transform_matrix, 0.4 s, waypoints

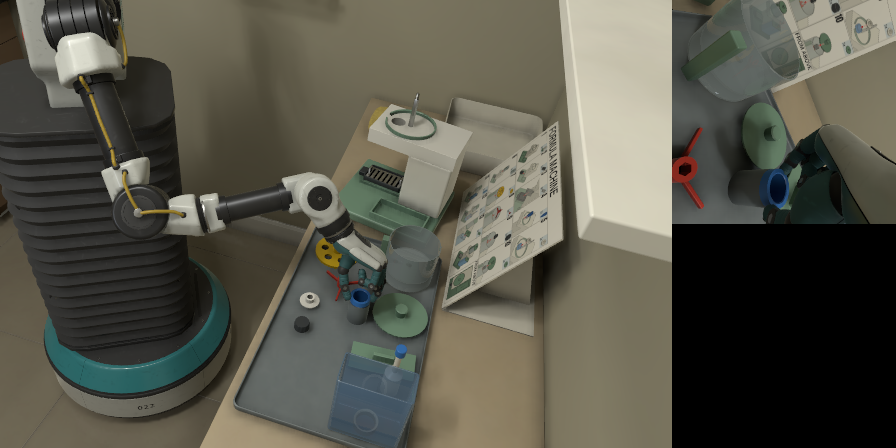R 474 -555 832, -11 -39 -91, 96 -28 0, 20, tips 15 22 124, 16 71 125, 7 43 70, -10 40 62, -21 39 56. Base. Camera 158 -1181 1633, 27 69 -67, 96 -27 11
matrix: 0.258 0.960 -0.110 0.474 0.877 -0.280 -0.389 -0.555 -0.405 0.003 -0.914 0.832; gripper: 0.020; thumb: 0.015 0.022 0.124; index: 0.016 0.071 0.125; middle: 0.007 0.043 0.070; ring: -0.010 0.040 0.062; little: -0.021 0.039 0.056
base: 0.000 0.000 0.000

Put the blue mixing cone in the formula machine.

matrix: 0.258 0.960 -0.110 0.475 0.878 -0.280 -0.389 -0.555 -0.404 0.003 -0.915 0.837; gripper: 0.005; thumb: 0.016 0.035 0.121; index: 0.017 0.056 0.122; middle: 0.007 0.043 0.065; ring: -0.010 0.041 0.057; little: -0.021 0.040 0.052
